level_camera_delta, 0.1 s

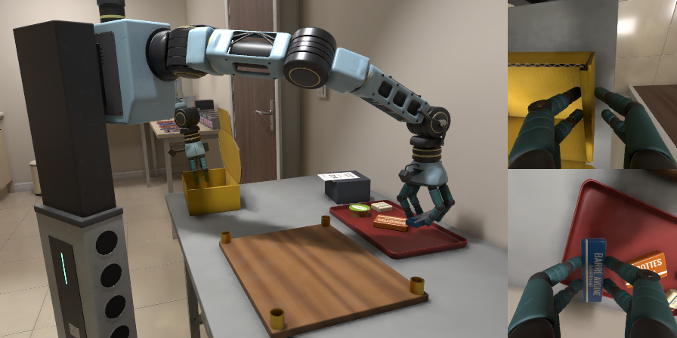R 384 332 839, 4 100 0, -58 2 81, 27, tips 19 -20 130, 19 23 130, -19 22 131, -19 -21 131. L -201 351 1320, 15 99 -3, -23 7 97, 14, tips 19 10 131, 19 -21 131, -19 -21 132, -19 22 132. Base. Camera 401, -1 24 97, 100 4 0

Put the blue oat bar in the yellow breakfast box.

R500500500500500500485t500507498i500489497m500487496r500512497 L500500500500500500490t500495500i500506500m500506500r500494500 B500500500
